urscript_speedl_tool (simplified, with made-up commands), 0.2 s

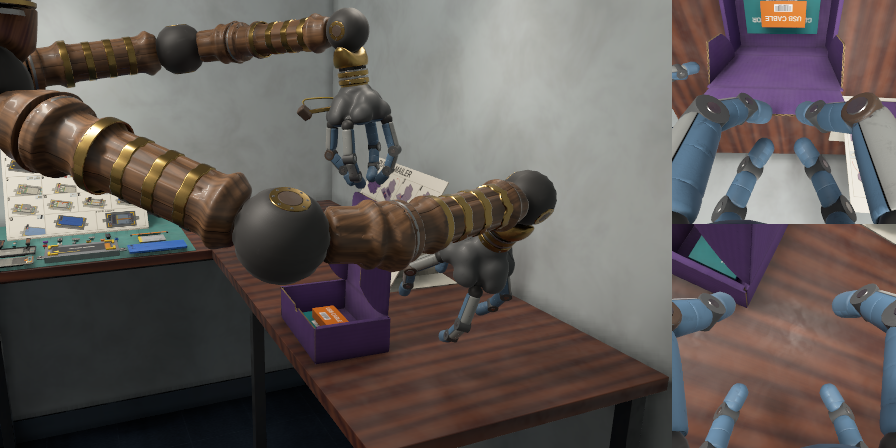R 201 411 1043, -30 78 54, 95 29 12, 130, tips 0 -75 179, 74 0 179, 0 75 179, -75 0 179. L 61 217 1210, 14 99 -1, -90 13 41, 39, tips 0 30 179, 30 0 179, 0 -29 179, -29 0 179. Base. Camera 538, 0 25 97, 100 -1 0

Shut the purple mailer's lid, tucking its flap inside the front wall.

right: speedl(in_tool([0.056, 0.045, 0.059, 0.10, -0.17, 0.67]), a=5)
right: rq_move(85)
right: set_thumb([0.000, 0.000, 0.000])
right: set_index([0.000, 0.000, 0.000])
right: set_middle([0.000, 0.000, 0.000])
right: set_ring([0.000, 0.000, 0.000])
left: speedl(in_tool([0.052, -0.065, 0.023, -0.14, -0.16, 0.03]), a=5)
left: rq_move(203)
left: set_thumb([0.000, 0.000, 0.000])
left: set_index([0.000, 0.000, 0.000])
left: set_middle([0.000, 0.000, 0.000])
left: set_ring([0.000, 0.000, 0.000])
set_base([0.000, 0.000, 0.00])
